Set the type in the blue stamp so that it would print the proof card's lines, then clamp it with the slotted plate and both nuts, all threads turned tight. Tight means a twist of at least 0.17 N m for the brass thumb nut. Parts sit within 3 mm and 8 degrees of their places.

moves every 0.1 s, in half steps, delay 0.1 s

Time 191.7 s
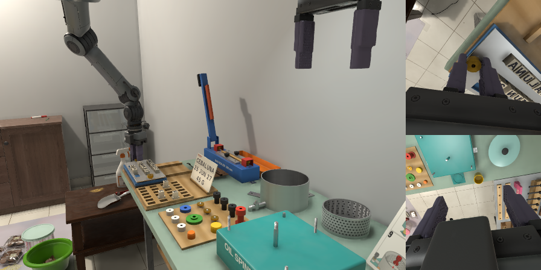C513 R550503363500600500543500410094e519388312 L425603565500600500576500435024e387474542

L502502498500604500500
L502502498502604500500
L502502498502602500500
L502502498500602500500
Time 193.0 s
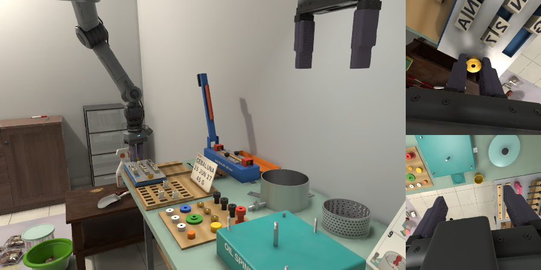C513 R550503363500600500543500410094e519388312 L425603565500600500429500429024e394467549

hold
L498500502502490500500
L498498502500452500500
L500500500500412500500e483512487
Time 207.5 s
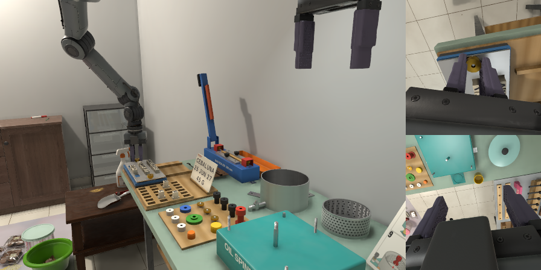C513 R550503363500600500543500410094e519388312 L425604565500600500600500497024e385477538

L502500498500606500500
L502500498500606500500e512488516
L502500498500604500500
L502500498500596500500
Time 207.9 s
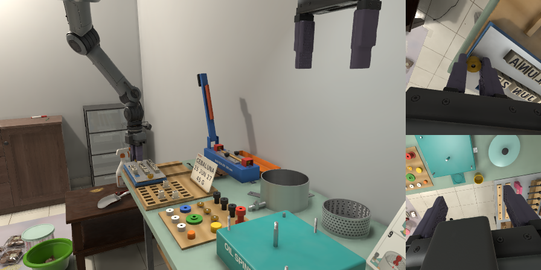C513 R550503363500600500543500410094e519388313 L425604565500600500567500426024e388473543

L502500498500560500500
L502500498500522500500
hold
hold
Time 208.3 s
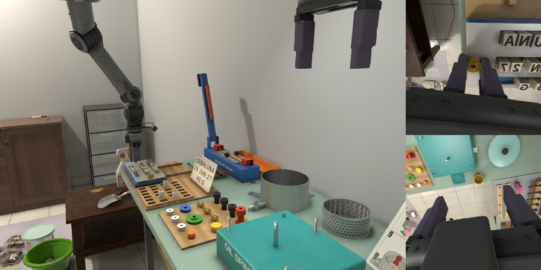C513 R550503363500600500543500410094e519388312 L425604565500600500526500403024e390471545

L502500498500522500500
L502500498500544500500
L502500498500552500500
L502500498500554500500
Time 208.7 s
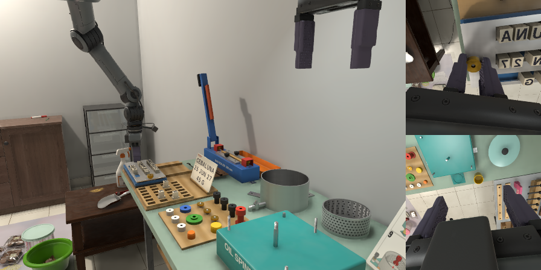C513 R550503363500600500543500410094e519388312 L425604565500600500509500400024e391470546

L502500498500554500500
L502500498500554500500
L502500498500554500500
L502500498500554500500
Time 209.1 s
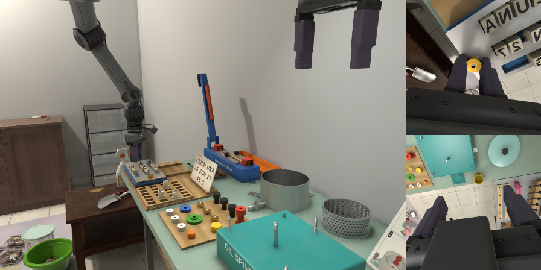C513 R550503363500600500543500410094e519388312 L425604565500600500468500405024e393469547

L502500498500556500500
L502500498500556500500
L500500500500552500500
L498502500500548500500e521488514
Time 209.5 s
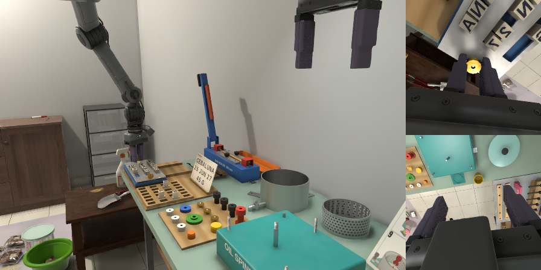C513 R550503363500600500543500410094e519388312 L426604565500600500432500426023e395468549

L498500500500532500500
L498500502500514500500
hold
hold
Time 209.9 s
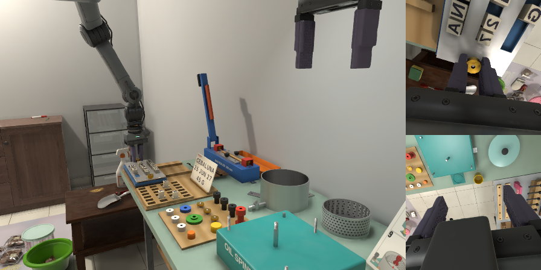C513 R550503363500600500543500410094e519388312 L426604565500600500417500444022e397466551

L500500500500502500514
hold
hold
hold
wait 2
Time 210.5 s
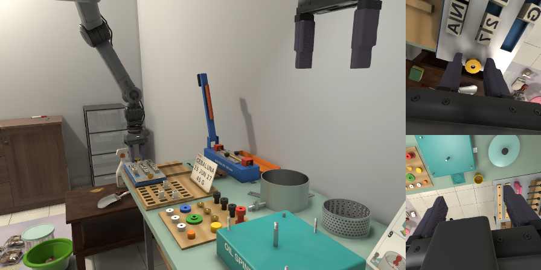C513 R550503363500600500543500410094e519388312 L426604565500600500417500445036e397466551

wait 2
L500488500500500500504
L500474500500498500500
L498452502500486500500
L498434500500474500500
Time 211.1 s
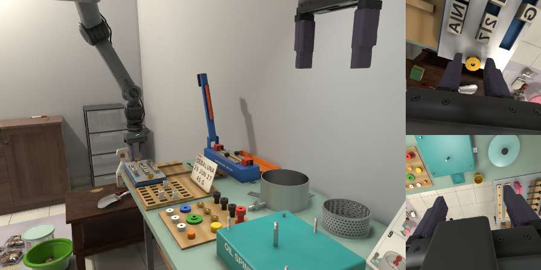C513 R550503363500600500543500410094e519388312 L426601565500600500417500444036e396463552

L489418496500468500500
L479410490500466500500
L473414489500466500500
L475428489498468500500
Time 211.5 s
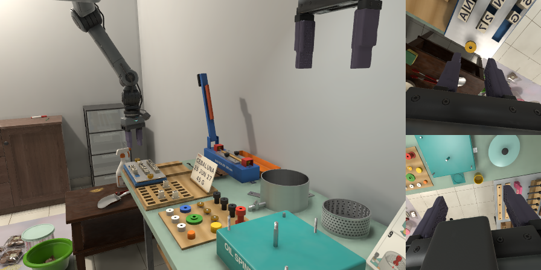C513 R550503363500600500543500410094e519388312 L422581564500600501434501425040e385444557

L481450490498476500500
L488470492500484500500
L493488495500492500500
hold
